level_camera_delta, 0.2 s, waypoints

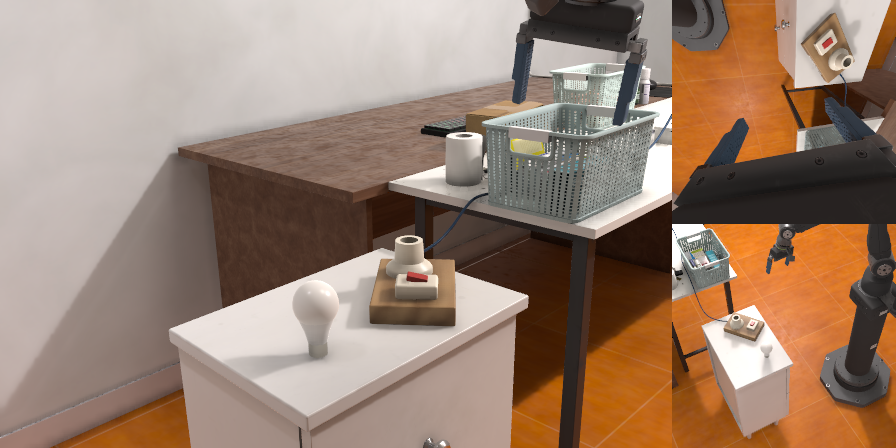R 269 138 823, -6 98 19, -81 -15 56, 110. Camera 450, -1 32 95, 100 4 0

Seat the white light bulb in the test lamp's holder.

R474505497503513513500
